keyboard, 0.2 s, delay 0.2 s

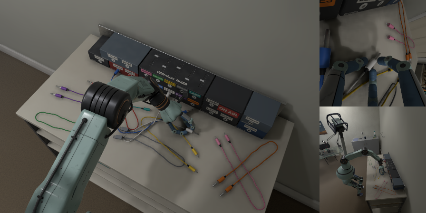R 134 1024 513, 67 66 -33, -8 -38 -92, 24, tips 0 -20 147, 18 10 147, -17 10 147. Base. Camera 1046, 1 86 52, 100 -2 0

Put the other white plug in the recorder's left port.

> a1 f3 x12 index -2 -1 0
